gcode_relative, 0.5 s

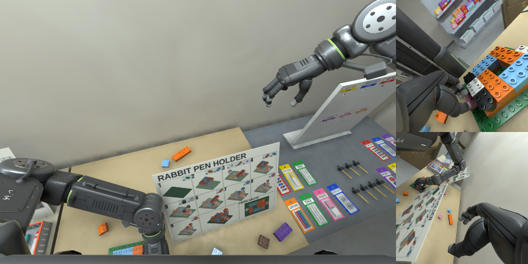R 449 -219 423, 0 0 -100, 6 100 0, 51, tips 13 8 105, 20 71 105, 6 71 105, -8 34 55, -18 33 50. L 133 130 50, -1 0 -100, 99 17 -1, 13, tips 12 -26 104, 20 -52 105, 5 -52 105, -8 -34 56, -18 -33 50. Base. Head 0 52. Camera 129 -1 702, 62 0 -78, 0 -100 0

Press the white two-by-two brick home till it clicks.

T1 G91 G1 X0.0 Y0.0 Z0.0 A0.0 B0.0 C0.0 S51.5
T2 G91 G1 X8.5 Y18.3 Z14.7 A0.5 B-2.7 C0.5 S51.5
T2 M100 (thumb) 0.0 14.3 0.1
T2 M100 (index) 0.0 -13.2 0.3
T2 M100 (middle) 0.0 -13.9 0.3
